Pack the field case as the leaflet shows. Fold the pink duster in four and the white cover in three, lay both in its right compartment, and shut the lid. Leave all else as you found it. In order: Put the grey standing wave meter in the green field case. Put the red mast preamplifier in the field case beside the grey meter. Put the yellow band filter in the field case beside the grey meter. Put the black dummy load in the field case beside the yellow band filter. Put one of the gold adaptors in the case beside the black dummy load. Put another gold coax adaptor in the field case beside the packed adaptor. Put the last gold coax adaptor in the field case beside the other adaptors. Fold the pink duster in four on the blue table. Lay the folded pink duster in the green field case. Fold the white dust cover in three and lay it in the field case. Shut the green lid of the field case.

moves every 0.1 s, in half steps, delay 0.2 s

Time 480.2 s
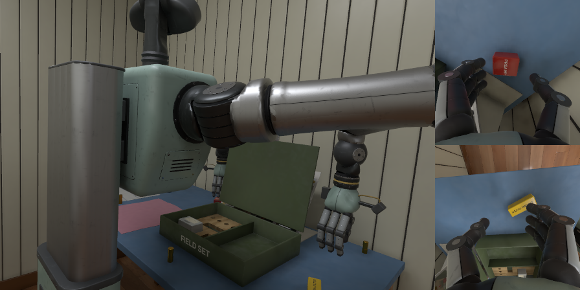C506 R584576426500600501429500430066t500457645i523541647m500541647r477541647e583486355 L509597601500600500520500598076t500550645i523456647m500456647r477456647e460499550

hold
L497500497t500499500
L496512493
L497524488
L497530490
L496532495
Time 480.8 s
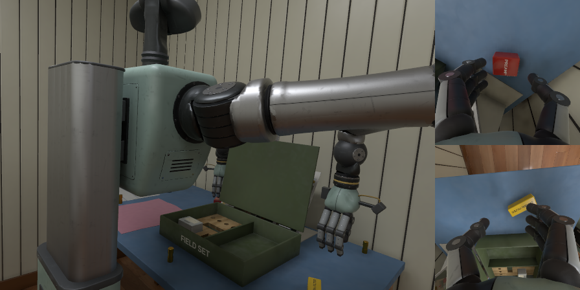C506 R584576426500600501429500430066t500457645i523541647m500541647r477541647e583486355 L509599600500600500520500598073t500547645i523455647m500455647r477455647e459500550

L497532497
L497526497
L497516497
hold
hold
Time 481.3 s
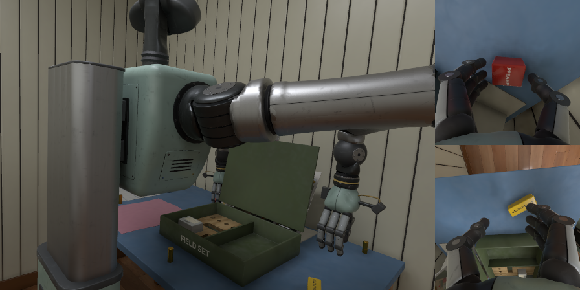C506 R584576426500600501429500430066t500457645i523541647m500541647r477541647e583486355 L509607600500600500520500598073t500547645i523455647m500455647r477455647e461505549

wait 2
Lt500497500i500503500m500503500r500503500
Lt500493500i500507500m500507500r500507500
Lt500490500i500510500m500510500r500510500
Lt500489500i500511500m500511500r500511500
Lt500492499i500504499m500504499r500504499
Lt500499500i500501500m500501500r500501500
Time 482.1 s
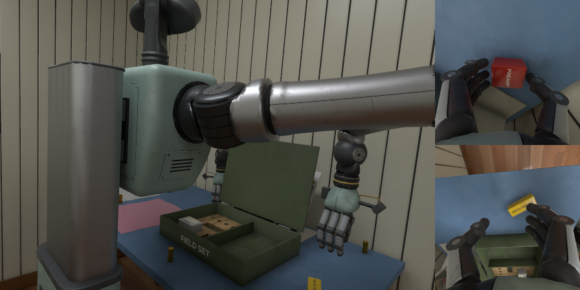C506 R584576426500600501429500430066t500457645i523541647m500541647r477541647e583486355 L509607600500600500520500598059t500540645i523463647m500463647r477463647e461505549

Li500501500m500501500r500502500
Lt500489498i500507499m500507499r500506499
Lt500476494i500514498m500514498r500513498
Lt500466488i500518496m500519496r500517496
L496486499t500471490i500516496m500517496r500512497
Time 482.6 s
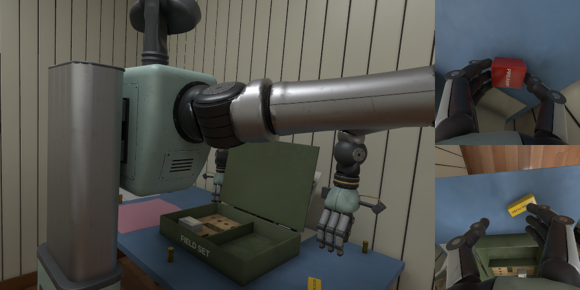C506 R584576426500600501429500430066t500457645i523541647m500541647r477541647e583486355 L509607600500600500520500598051t500535645i523466647m500466647r477470646e461505549

L495464497t500475493i500516497m500517497r500503500
L497440497t500482496i500513498m500514498r500494502
L495422497t500487497i500511498m500512498r500492502
L491414490500502500500t500490499i500510499m500511499r500492502
L481416478500504500500t500493499i500509499m500509499
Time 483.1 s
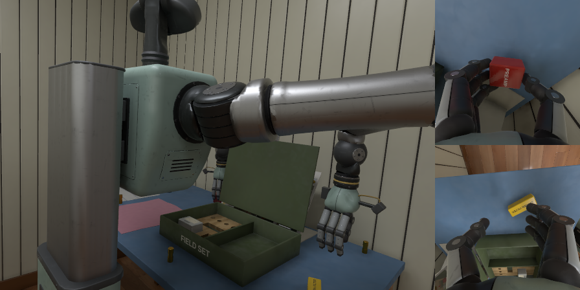C506 R584576426500600501429500430066t500457645i523541647m500541647r477541647e583486355 L509597600500600500520500598050t500532644i523465647m500464647r477476645e457497551

L463428459500508500500t500493499i500508499r500496501
L445442437500512500500t500493499i500509498m500511498r500499500
L432452424498514501500
L428456416498516501500
L430458416498516501500
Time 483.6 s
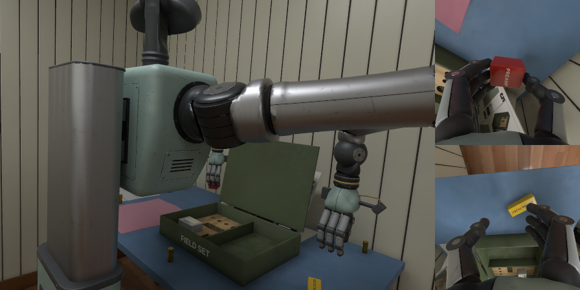C506 R584576426500600501429500430066t500457645i523541647m500541647r477541647e583486355 L498579587500600501528499596051t500534645i523466647m500465647r477472646e434483556

L432460415498516501500e416478497
L443466410498516501500e435472491
L461478399498516501500e458474491
L484494392498516501500e488486495
L509512391499516502500t500490498i500507499m500509499e521498502
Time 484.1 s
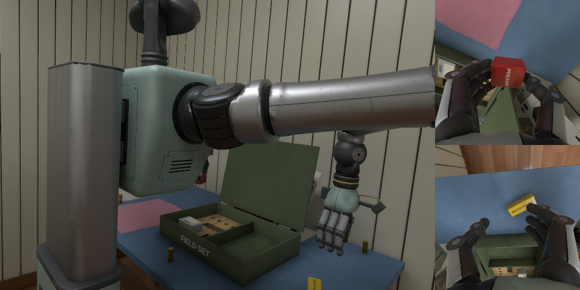C506 R584575426500600501429500430066t500457645i523541647m500541647r477541647e583486355 L483570563501600501542499591051t500535645i523466646m500466647r477472646e412476555

L523522391499516502500e547500503
L527524392498516501500e557500502
L527524392498516501500e566500500
L525524391498516501500e578502496
L524524389498516501500e585504492
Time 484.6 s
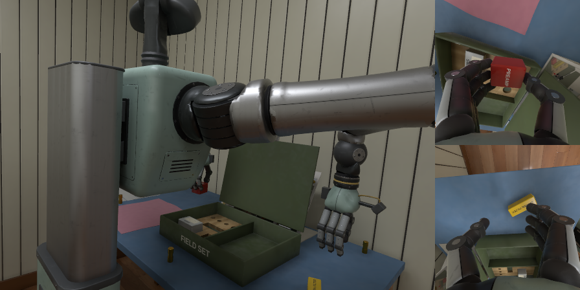C506 R584576426500600500429500430066t500457645i523541647m500541647r477541647e583486355 L488575534500600500556500583051t500535645i523466647m500466647r477472646e424476556

L527522390500514500500e592506488
L526524393499514498500e596510481
L525524399498516499500e595512475
L520528411498514501500
L515534429500510500500
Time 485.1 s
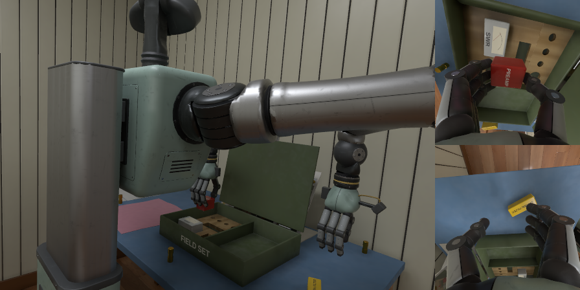C506 R584576426500600501429500430066t500457645i523541647m500541647r477541647e583486355 L496582505500600500567500574051t500535645i523466647m500465647r477472646e449477551

L510542454499506498500
L503550480
L499550496e513552501
L496540501
L496526499
